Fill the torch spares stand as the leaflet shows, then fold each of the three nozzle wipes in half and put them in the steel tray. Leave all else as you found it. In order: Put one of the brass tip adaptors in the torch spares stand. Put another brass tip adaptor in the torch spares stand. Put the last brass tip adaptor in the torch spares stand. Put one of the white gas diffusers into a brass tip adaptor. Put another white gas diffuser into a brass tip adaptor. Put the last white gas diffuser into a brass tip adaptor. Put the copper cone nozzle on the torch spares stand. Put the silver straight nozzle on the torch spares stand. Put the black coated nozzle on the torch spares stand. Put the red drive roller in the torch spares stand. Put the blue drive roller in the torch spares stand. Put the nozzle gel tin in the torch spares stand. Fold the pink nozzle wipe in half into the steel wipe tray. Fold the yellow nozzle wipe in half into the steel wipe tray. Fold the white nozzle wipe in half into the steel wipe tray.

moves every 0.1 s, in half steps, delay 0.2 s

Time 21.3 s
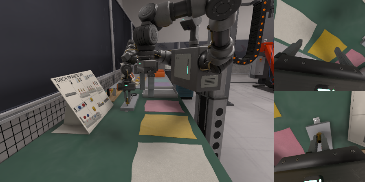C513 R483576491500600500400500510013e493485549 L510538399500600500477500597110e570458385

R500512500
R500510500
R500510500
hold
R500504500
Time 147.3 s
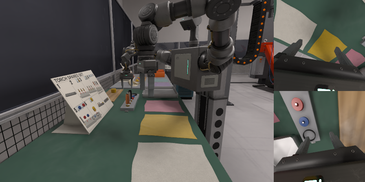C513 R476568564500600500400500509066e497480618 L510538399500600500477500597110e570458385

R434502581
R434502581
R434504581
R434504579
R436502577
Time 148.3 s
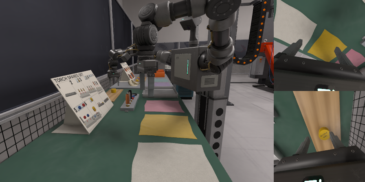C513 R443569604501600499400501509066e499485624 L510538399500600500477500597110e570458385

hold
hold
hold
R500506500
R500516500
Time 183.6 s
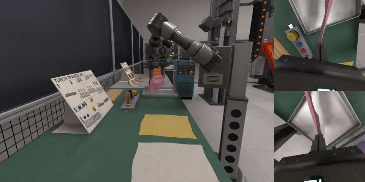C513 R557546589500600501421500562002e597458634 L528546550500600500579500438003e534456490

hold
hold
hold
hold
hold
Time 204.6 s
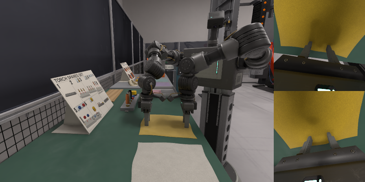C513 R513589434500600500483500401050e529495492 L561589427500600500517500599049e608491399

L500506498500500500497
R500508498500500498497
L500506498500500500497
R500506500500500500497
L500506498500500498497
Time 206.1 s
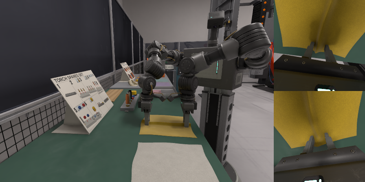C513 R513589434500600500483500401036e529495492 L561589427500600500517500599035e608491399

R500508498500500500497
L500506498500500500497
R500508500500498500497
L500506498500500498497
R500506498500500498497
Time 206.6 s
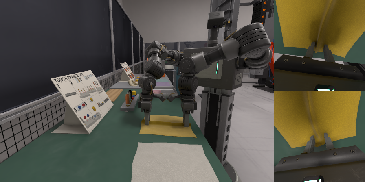C513 R513589434500600500483500401032e529495492 L562589427500600500517500599030e608491399

L500508498500500500497
R500508500500500500497
L500506498500500500497
R500508500500500500497
L500506498500500500497
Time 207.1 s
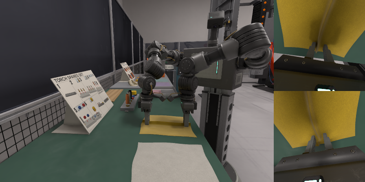C513 R513589434500600500483500401026e529495492 L562589427500600500517500599027e608491399

R500506498500500498497
L500506498500500500497
R500508498500500500497
L500508498500500500497
R500508500500500500497
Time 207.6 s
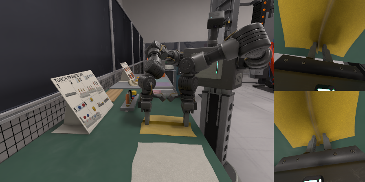C513 R513589434500600500483500401023e529495492 L562589427500600500517500599021e608491399

R500506498 L500506498500500498497
R500506498500500498497
R500508498 L500506498500500500497
R500508500500500498497
L500506498500500500497
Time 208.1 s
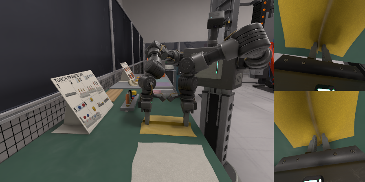C513 R513589434500600500483500401017e529495492 L562589427500600500517500599017e608491400

R500506498500500500497
L500508498500500500497
R500508498500500500497
L500506498500500500497
R500508498500498500497
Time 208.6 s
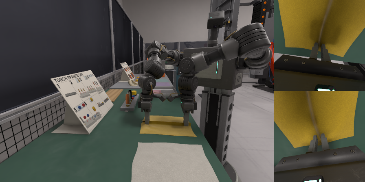C513 R513589434500600500483500401013e529495492 L562589427500600500517500599012e608491399

L498506498500500500497
R500506498500500498497
hold
R498508500500500500497
L500506500500500500497
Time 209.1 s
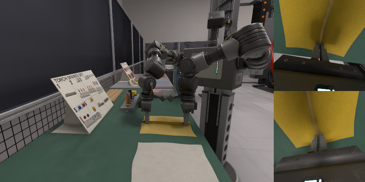C513 R513589434500600500483500401006e529495492 L562589427500600500517500599005e608491399

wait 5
R498506500
R498504500 L500504502
R498498500 L500498502
R498490500 L500490502
R498482500 L500482500
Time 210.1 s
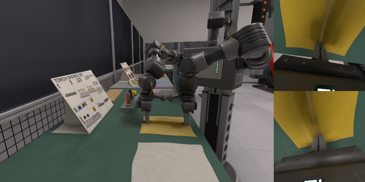C513 R513589434500600500483500401002e529494492 L562589427500600500517501599003e608491399

R500474500 L500474500
R502468500 L500468500
R500464500 L500464500
R500462500 L500462500
R500460500 L500460500500500498500
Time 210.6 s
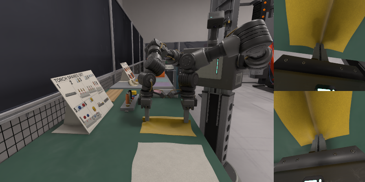C513 R513583434500600500483500401002e529491493 L561584427500600500517500599003e609487399

R500458500 L500458500
R500460502 L500460500
R500460500 L502460500
R500460500 L500460500e510468506
R500460500 L500460500e510468508
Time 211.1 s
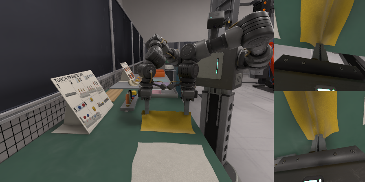C513 R513573434500600500483500401002e530484494 L561573427500600500517500599003e611481400

R500460500 L500460502e510470508
R500458500 L500460502
R500460500 L500458500
R500460500 L500460500
R500460500 L500460498
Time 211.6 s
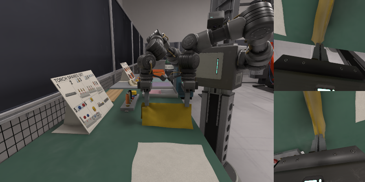C513 R513562434500600500483500401002e533477495 L561562427500600500517500599003e614473402

R500460500 L500462500e513466511
R500462500 L500462500e513458519
R500464500 L500464500e511462518
R500470502 L500470500e510476510
R498476500 L500474500e508484506
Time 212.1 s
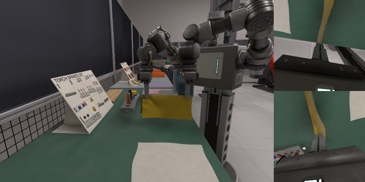C513 R513552434500600500483500401002e536472496 L561552426500600500517500599003e617465405

R498482500 L500482500e506488506
R500486500 L500486500
R502492500 L502492500
hold
R500500500 L500500500
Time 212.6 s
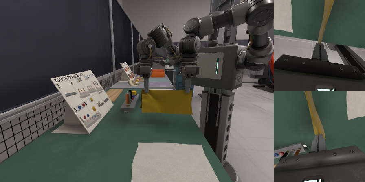C513 R513546434500600500483500401002e538469496 L561546426500600500517500599003e618460407

hold
hold
hold
hold
hold
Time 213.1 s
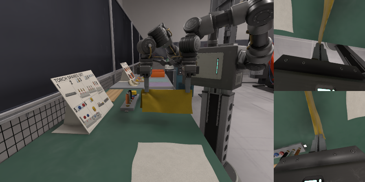C513 R513545434500600500483500401002e538469496 L561545427500600500517500599003e618460407

hold
hold
hold
hold
hold
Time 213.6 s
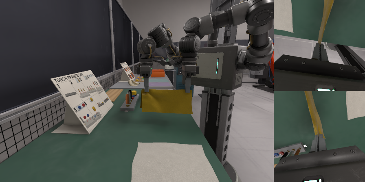C513 R513545434500600500483500401002e538469496 L561546427500600500517500599003e618460407

hold
hold
hold
hold
B495500495
B482500481
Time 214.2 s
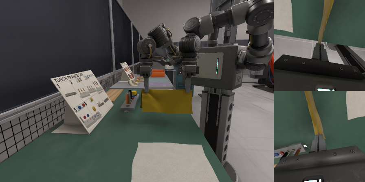C513 R513545434500600500483500401002e538469496 L561546427500600500517500599003e618460407

R500498504 B467501464
R505492512 L505494512 B454502449
R507490516498500500500 B448503442
R507492512 B449503445
B459502457
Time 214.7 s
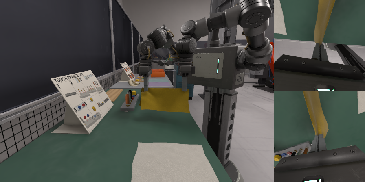C513 R513546453500600501474501403002e545469513 L561546441501600501526499597003e617460417

B473501473
B489500489
R494506490 L496506490 B498500493
B500500483
L500498502 B498500470
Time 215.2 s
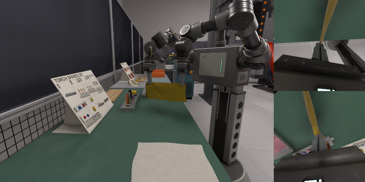C513 R520545484500600499461499408002e558469538 L566545466500600499539501592003e616460433

R500496508 L500496508 B497500459
R500498508 B496500449
B495500441
R498502502 L498500500 B494501435
B494501428
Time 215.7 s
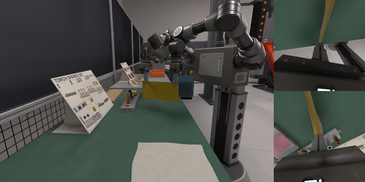C513 R515545498500600500453500412002e559469551 L559545475500600500548500588003e604460440

L502498504500502500500 B494501424
B493501421
B493501420
B493501421
B493501424
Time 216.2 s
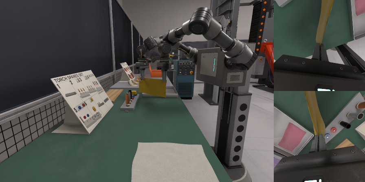C513 R511545545500600500429500429002e568469581 L546546511500600500571500570003e582460462

B494501428
B495501432
B495501438
B495501447
R500498498 B496500456
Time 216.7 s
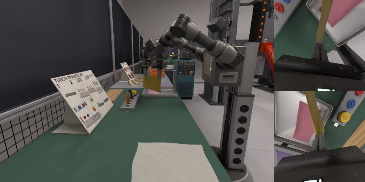C513 R519545585500600499414500449002e584469608 L544545543500600500587500550003e565460490

R500498496 B497500467
L500500496 B499500478
R498500496 L498500494 B500500489
R498500496 L498500494500498500500
L500500496
